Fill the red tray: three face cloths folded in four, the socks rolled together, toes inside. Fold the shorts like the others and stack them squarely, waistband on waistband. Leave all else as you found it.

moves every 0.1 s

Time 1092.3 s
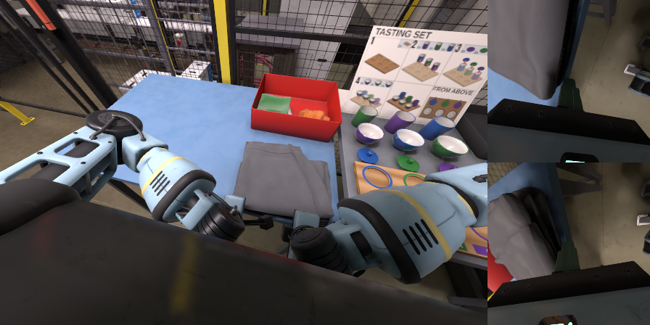C555 R540621285512589544478545414000e603545280 L498621296511589544478545413000e432563319 E514554

R501500505 L502500506
R501500506 L502500506
R502500506 L501500506
R502500506 L502500507
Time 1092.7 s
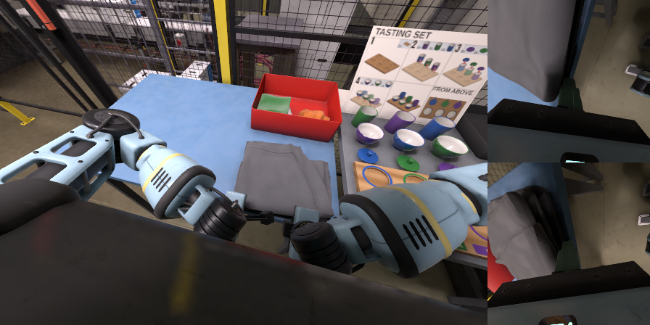C555 R540621288512589544478545414000e604545279 L498621298511589544478545413000e431562319 E514554

R501500506 L502500508
R501500506 L502500507
R501500505 L502500507
R501500503
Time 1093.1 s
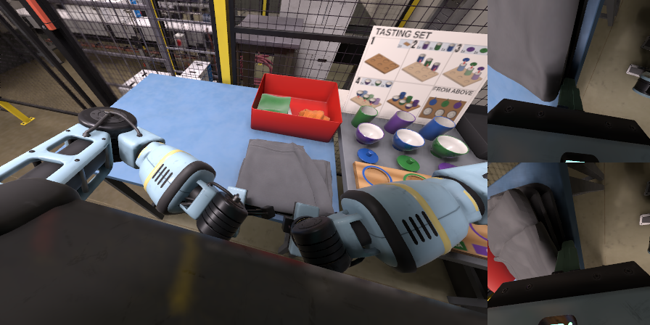C555 R541621290511589544478545414000e605544279 L499621301511589544478545413000e430561319 E514554

hold
hold
hold
R500500502 L500500502
R500500505 L500500504
